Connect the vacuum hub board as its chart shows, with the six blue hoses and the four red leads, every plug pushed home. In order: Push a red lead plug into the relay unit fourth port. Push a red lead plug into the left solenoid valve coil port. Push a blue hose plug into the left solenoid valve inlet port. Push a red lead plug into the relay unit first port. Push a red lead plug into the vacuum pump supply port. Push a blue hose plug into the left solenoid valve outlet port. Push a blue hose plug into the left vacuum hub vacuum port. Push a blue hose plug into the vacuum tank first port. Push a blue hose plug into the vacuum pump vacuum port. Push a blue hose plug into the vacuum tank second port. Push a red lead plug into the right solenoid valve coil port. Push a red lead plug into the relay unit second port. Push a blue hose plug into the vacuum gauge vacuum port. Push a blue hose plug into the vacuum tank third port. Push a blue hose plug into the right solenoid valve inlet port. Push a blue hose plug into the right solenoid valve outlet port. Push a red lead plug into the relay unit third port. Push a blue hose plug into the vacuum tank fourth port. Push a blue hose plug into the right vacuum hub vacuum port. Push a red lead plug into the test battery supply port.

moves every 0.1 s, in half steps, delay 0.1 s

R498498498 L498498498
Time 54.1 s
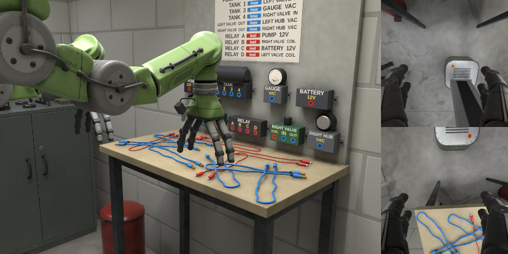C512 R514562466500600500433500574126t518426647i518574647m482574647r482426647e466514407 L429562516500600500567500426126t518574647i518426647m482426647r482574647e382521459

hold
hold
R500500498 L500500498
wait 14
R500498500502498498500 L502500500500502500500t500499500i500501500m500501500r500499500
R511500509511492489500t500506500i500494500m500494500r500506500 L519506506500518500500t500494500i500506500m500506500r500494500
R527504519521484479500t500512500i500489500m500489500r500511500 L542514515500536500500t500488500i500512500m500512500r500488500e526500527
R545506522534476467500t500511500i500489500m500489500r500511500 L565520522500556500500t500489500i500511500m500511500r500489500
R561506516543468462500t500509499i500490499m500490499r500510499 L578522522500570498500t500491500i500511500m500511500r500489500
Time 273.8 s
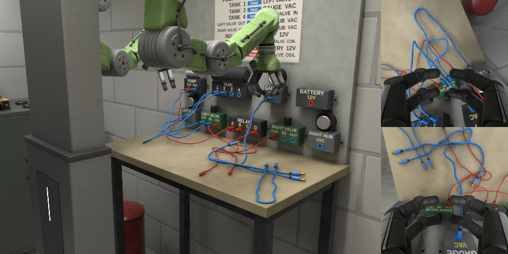C512 R570540556505600508423499563015t519485631i518515631m482515631r482485630e518504502 L483541633524597504486499599014t519515631i518485630m482485631r482515630e434510569

R553544382515472488500 L597498410499498504500
R553542384515474488500 L595500413499498504500
R551540384515474490500 L593498413498496502500
R545540383517474490500 L593498413498496502500
R539540380517474492500 L593498411498498502500
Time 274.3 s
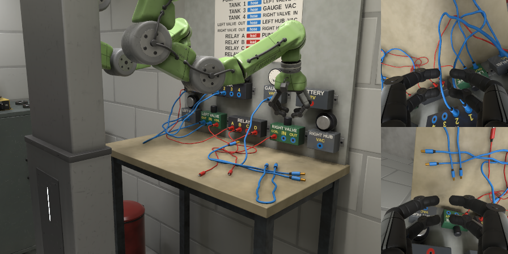C512 R585551527510597524409499542014t519485631i518515631m482515631r482485630e512514484 L508541611520598504482499598014t519515631i518485630m482485631r482515630e441509562

R528538377515474492500 L593500411498498502500e549492491
R518534379515476492500 L589510414498496502500e553496491
R507526398511480494500e499496474 L579540425498496502500e547508488
R500518423508484497500e500488488 L563572441498496500500e533524488
R496508458504490497500e505496489 L534604467498496500500e513520492
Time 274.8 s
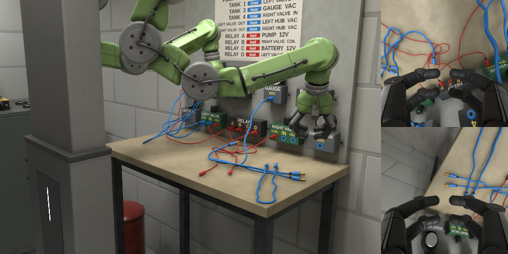C512 R592559499509592539403499523014t519485631i518515631m482515631r482485630e510517475 L532547590516599504479500598014t519515631i518485630m482485631r482515630e453507559

L511622489500494498500
L496626501
L492622503500496498500
L494600503
L496578503
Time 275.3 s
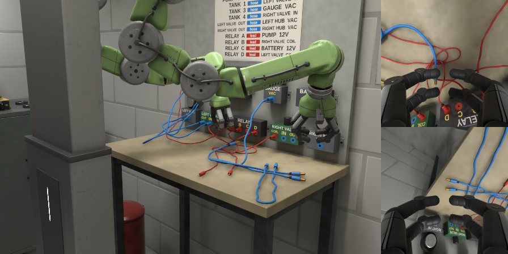C512 R592560495508591540402500520014t519485631i518515631m482515631r482485630e511517473 L535577588515599504475500597014t519515631i518485630m482485631r482515630e454516557

L496542503
hold
L496500501
Le496518499
Le496518501
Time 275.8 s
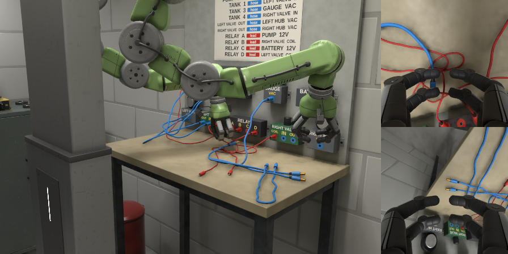C512 R592560495508591540402500520014t519485631i518515631m482515631r482485630e511517473 L535584588516599504475500597014t519515631i518485630m482485631r482515630e454519557

hold
hold
hold
hold
R496498501 L494498501
R494498503
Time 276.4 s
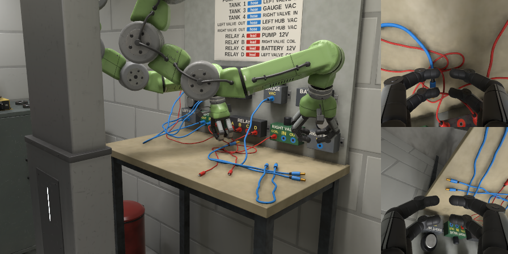C512 R592560495508591540402500520014t519485631i518515631m482515631r482485630e511517473 L535584588516599504475500597014t519515631i518485630m482485631r482515630e453520557

hold
hold
hold
L498472500500500502500
L496444501499500504500
L498412500499500508500
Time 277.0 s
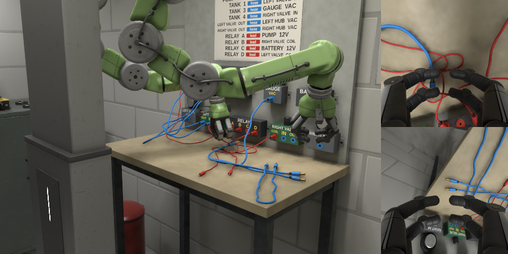C512 R592560496508591540402500520014t519485631i518515631m482515631r482485630e510517473 L535583588515599504475500597014t519515631i518485630m482485631r482515630e453520557

L497406494497500510500
L506442471499500504500
L511500448501500496500
L513552444501502494500
L510576452501502494500
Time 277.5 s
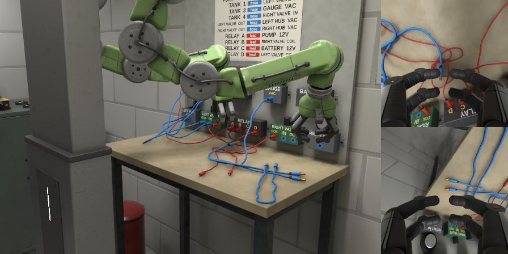C512 R592560496508591540402500520014t519485631i518515631m482515631r482485630e510517473 L537568583512599504475500597014t519515631i518485630m482485631r482515630e456515556

L506576469501502494500
L502562484
L499534494499500496500
hold
hold
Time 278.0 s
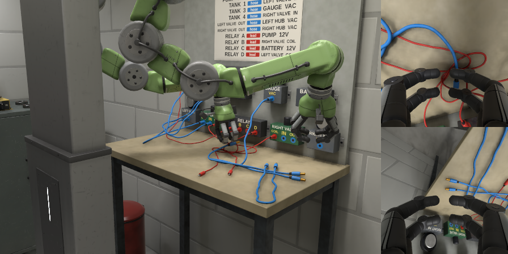C512 R592560496508591540402500520014t519485631i518515631m482515631r482485630e510517474 L539585575516599504476500597014t519515631i518485630m482485631r482515630e454520553

hold
L495512521t500501499i500499500r500501500
L493528541500502500500
L491538540
L493536523
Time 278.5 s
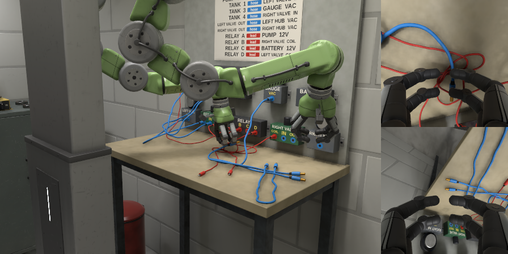C512 R591560496508591540402500520014t519485631i518515631m482515631r482485630e510517474 L538587579516599504476500597015t519516630i518485631m482485631r482516631e454521554

L495522509
L498506502
hold
hold
L496498501t500497500i500503500m500503500r500497500
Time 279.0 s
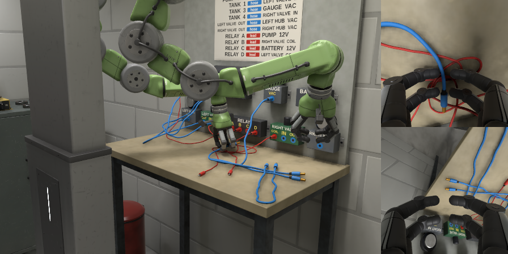C512 R591560496508591540402500520014t519485631i518515631m482515631r482485630e510517473 L538593582516599504477500597016t519516630i518484631m482485631r482516631e455522555

L494498501t500495500i500505500m500505500r500495500
Li500505500m500505500r500495500
Lt500496500i500505500m500505500r500495500
Li500505500m500500499r500501500
Lt500497501i500505500m500499500r500501500
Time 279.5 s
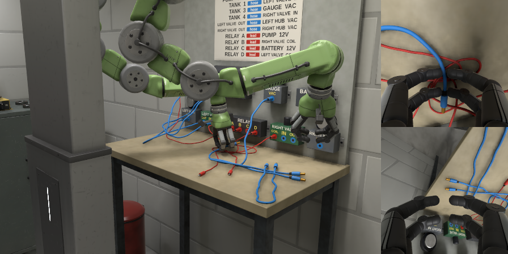C512 R592560496508591540402500520014t519485631i518515631m482515631r482485630e510517473 L537592582516599504477500597006t519511630i518489631m482489631r482512631e454522555

Lt500497501i500505500
Lt500496500i500506499
Lt500495499i500507499
Lt500497497i500507496m500505498r500495498
Lt500491493i500515490m500513493r500487493
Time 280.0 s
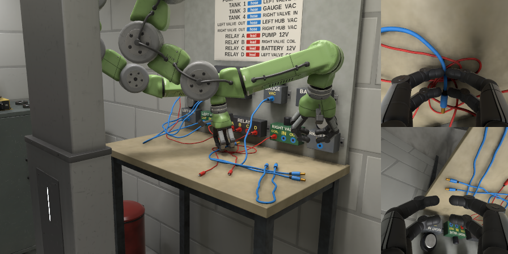C512 R592560496508591540402500520014t519485631i518515631m482515631r482485630e510517473 L537592582516599504477500597001t519509632i518492633m482488631r482513631e454522555

Li500516489r500487493
Li500515490
hold
hold
L498480498
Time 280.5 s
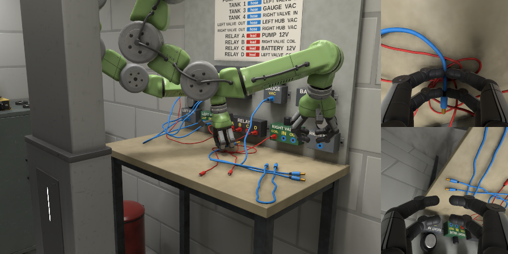C512 R591560496508591540402500520014t519485631i518515631m482515631r482485630e510517473 L537592582516599504477500597000t519509631i518492632m482491630r482510630e454522555

L498464498
L498468500
L496488501
hold
hold
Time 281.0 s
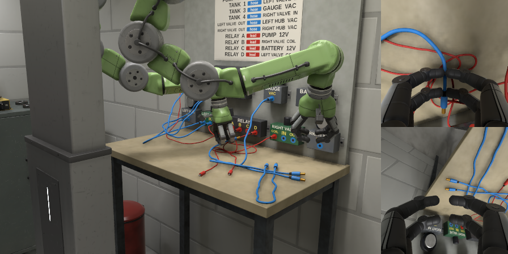C512 R591560496508591540402500520014t519485631i518515631m482515631r482485630e510517473 L537587582516599504477500597000t519508631i518492633m482491630r482510630e454521555

L498470498498500502500
L497436496499500506500
L495400495499498510500t500490494i500516489m500512493r500488493e521470503
L487386496500492512500t500489492i500518487m500514491r500486491
L465384509502476512500t500487491i500521485m500516490r500484490
L434398523507456509500t500486490i500523483m500518488r500482488
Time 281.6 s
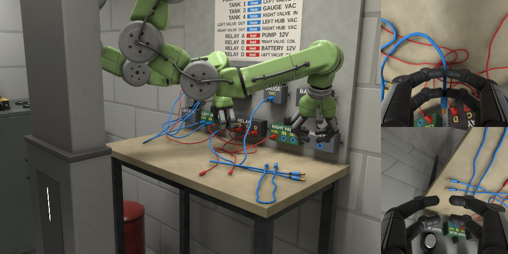C512 R592560496508591540402500520014t519485631i518515631m482515631r482485630e510517473 L536570581511599504474499597000t519508631i518492632m482491630r482510630e456516555

L412412534511444509500t500484489i500525481m500520486r500480486
L409424542513442510500t500483487i500527478m500522484r500478484
L443440554510450511500
L488456562507462509500
L536476572503478506500
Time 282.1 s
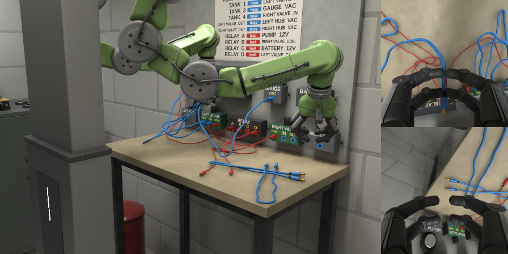C512 R591560496508591540402500520014t519485631i518515631m482515631r482485630e510517473 L518549590500599514437489577000t519508631i518492632m482491629r482509629e449506555

L564494574502490502500
L567504564
L551508548
L524504525
R494496497500500500500 L503500508
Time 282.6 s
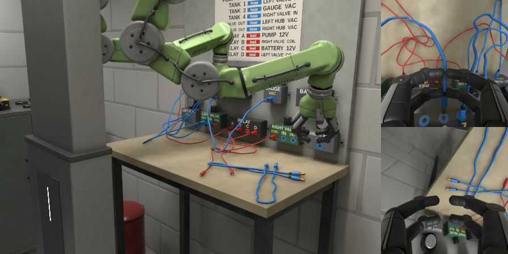C512 R592560496508591540402500520014t519485631i518515631m482515631r482485630e510517473 L531547607495599515429486569000t519508631i518492632m482491629r482509629e465500565

Lt500484488i500525480m500520486r500480486
Lt500488492i500520486m500515491r500485491
Lt500491494i500515490m500510494r500490494
hold
R498498502 L500502502
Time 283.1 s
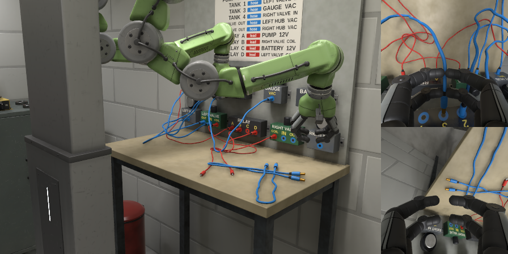C512 R591560495508591540402500520014t519485631i518515631m482515631r482485630e510517473 L532547608496599516429486570000t519508631i518492633m482491630r482510630e466500565

L498502500
hold
hold
hold
hold
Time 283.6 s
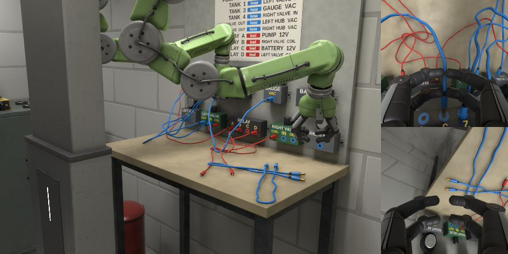C512 R591560496508591540402500520014t519485631i518515631m482515631r482485630e510517473 L532547608496599516429486570000t519508631i518492633m482491630r482510630e466500565

hold
L501500506
L503500510500502500500
L505500509
L503500508
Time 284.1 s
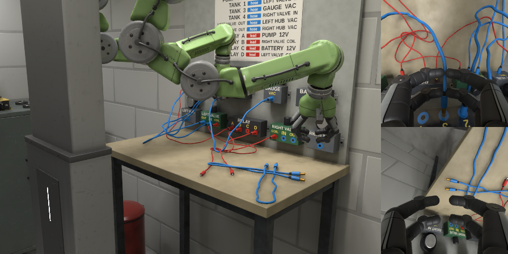C512 R592560496508591540402500520014t519485631i518515631m482515631r482485630e510517473 L533548609496599516430486570000t519508631i518492633m482491630r482510630e467500566

hold
hold
hold
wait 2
L496496501
L494496499
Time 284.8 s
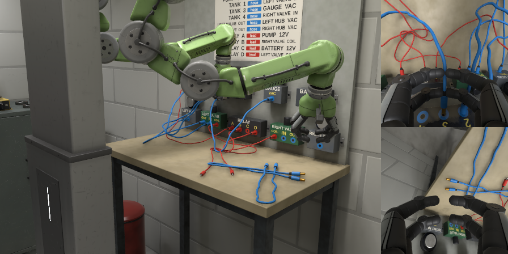C512 R591560496508591540402500520014t519485631i518515631m482515631r482485630e510517473 L534548610496599516430486570000t519508631i518492633m482491630r482510630e468500567

hold
hold
L498498500
hold
L500500502
L500502502
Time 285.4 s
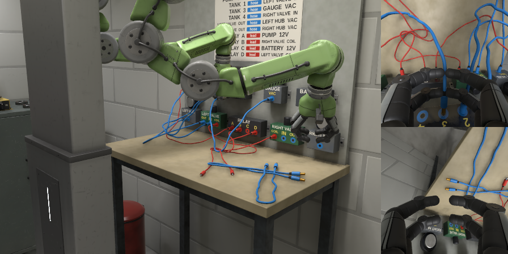C512 R591560496508591540402500520014t519485631i518515631m482515631r482485630e510517473 L533548610496599516430486570000t519508631i518492633m482491630r482510630e467500567

L505500505
L505498509
L505496507
L503496506
L501492504502500498500t500490494i500516489m500512493r500488493
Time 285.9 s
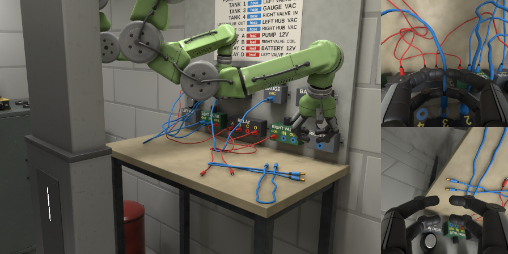C512 R592560496508591540402500520014t519485631i518515631m482515631r482485630e510517473 L535548611496599516430486570000t519508631i518492633m482491630r482510630e469499568

L503488506503500496500t500489492i500519487m500514491r500486491
L503488504t500487491i500521484m500516489r500484489
Lt500485489i500523482m500519487r500481487
Lt500484488i500525480m500521485r500479485
Lt500483487i500527478m500523483r500478483
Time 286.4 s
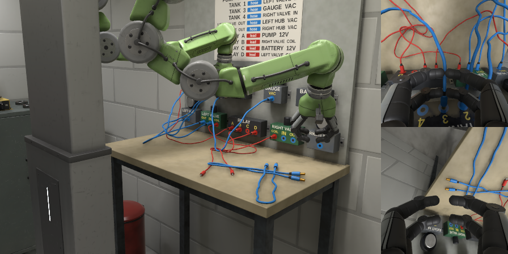C512 R591560496508591540402500520014t519485631i518515631m482515631r482485630e510517473 L535547612497599517430486570000t519508631i518492632m482491630r482510630e469499568

hold
L501492504501500496500
L505490507503500496500
L510488511505500493500
L512486513
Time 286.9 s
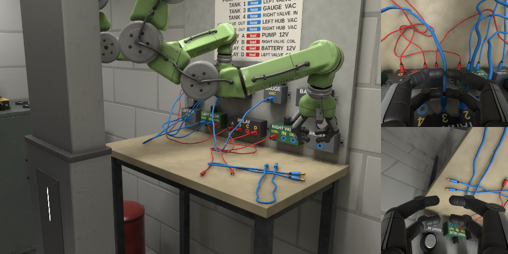C512 R591560496508591540402500520014t519485631i518515631m482515631r482485630e510517473 L536547612498598517430486570000t519508631i518492632m482491630r482509630e469499568

L514486514
L519486520
L523484523
L525484525r500478483
L525482525
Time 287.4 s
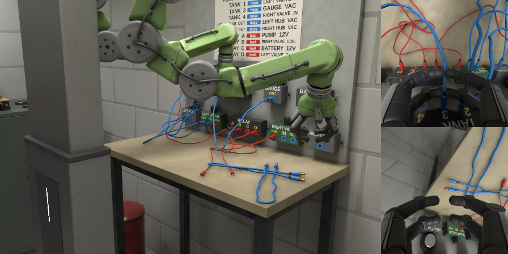C512 R591560495508591540402500520014t519485631i518515631m482515631r482485630e511517473 L537547614498598518430486570000t519508631i518492632m482491630r482509630e471498569

L519484520
L510488511
L503492504r500477482
L496494497
L494494497
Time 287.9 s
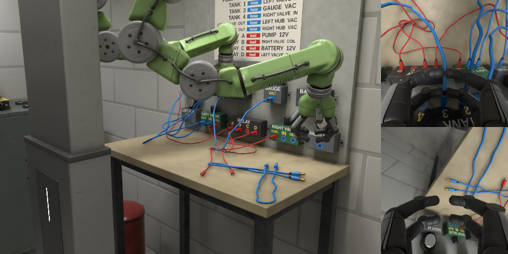C512 R591560495508591540402500520014t519485631i518515631m482515631r482485630e511517474 L537546614499598519430486570000t519508631i518492632m482491631r482510630e470499568

hold
hold
R491520511498498500500 L496492499r500478483
R488544530494496501500 Lt500488491i500520484m500517487r500483488
R477566552486494500500 L496490499t500499497i500505494m500505496r500495496
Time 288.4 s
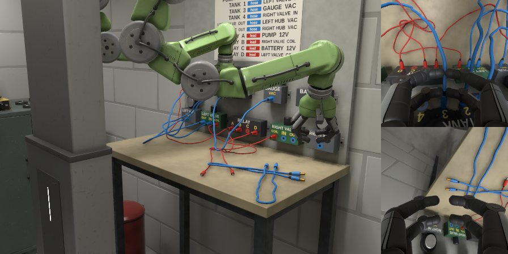C512 R591562497507591540402500519014t519485631i518515631m482515631r482485630e510517474 L537546614500598519430486570000t519508631i518492632m482491631r482509631e469499568

R463572568482492498500 L493486495t500506500i500494498m500495500r500504500
R442564580478490499500 L484466484t500507500i500492499m500494500r500506500
R431548586475488497500 L469452476t500507501i500492500m500494499r500506500e478496489
R423538587471488496500 L437462484500508498500t500503500i500496500m500497500r500503500e454512486
R424534583473488495500 L407482502499516496500i500499500e425528486
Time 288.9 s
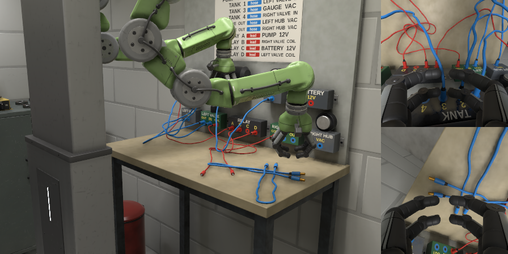C512 R581578514505597524401503511014t519485631i518515631m482515631r482485630e502522477 L535540611501598519429487570013t519515631i518486631m482485631r482514631e467498566

R442532564481490496500e489502506 L392502535499524496500t500499500e417540495
R463534543488492500500e499504508 L389516563499528494500m500501500e454524500
R483522520 L391518577497526494500
L393512579497524492500
L391506577499524494500
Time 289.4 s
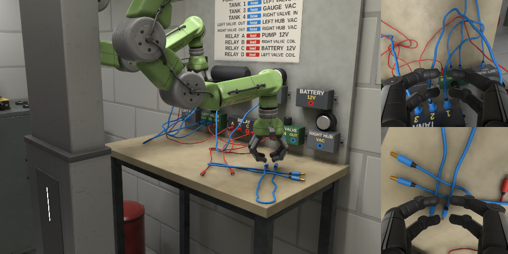C512 R568587527507599508400507503014t519485631i518515631m482515631r482485630e499524479 L509540620509598518444490582014t519515630i518484630m482485630r482515630e447506564

R500498498 L391502575499524494500
L393500575499522494500
L393500577499522494500
L393504579499522494500
L395510578497524494500
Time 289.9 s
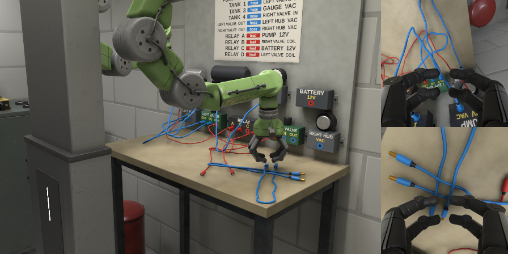C512 R568587527507599509400506503014t519485631i518515631m482515631r482485630e499524479 L482541640519597513462495592014t519515630i518484630m482485630r482515630e436510569

L401530574497524494500
L404548569499524494500
L413568562499524496500
L424576554499522496500
L441572542500518498500
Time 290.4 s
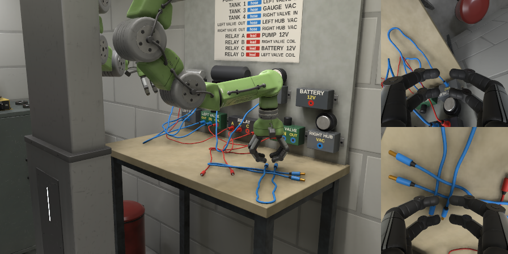C512 R568587527506599509400506503014t519485631i518515631m482515631r482485630e499524479 L456551658527596505483500598014t519515630i518485630m482485630r482515630e428511581

L458556530500512498500
L478530515502506500500
hold
L501498496502500502500
hold
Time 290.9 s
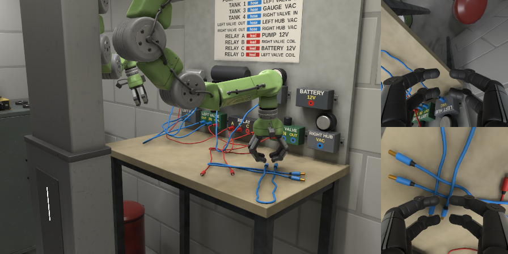C512 R568587528507599509400506503014t519485631i518515631m482515631r482485630e499524479 L447563665530595502492500600014t519515630i518485630m482485630r482515630e424514587

hold
hold
L502500498
R502500498 L503500496
hold
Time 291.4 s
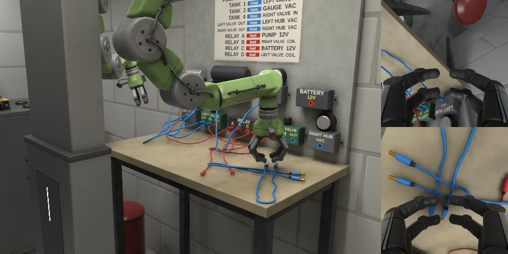C512 R568587527507599509400506503014t519485631i518515631m482515631r482485630e499524479 L447563665529596502492500600014t519515630i518485630m482485630r482515630e425514587

hold
hold
R498506500492512503500t500499500m500501500r500499501
R494514501483524506500
R491520505475534511500r500499500
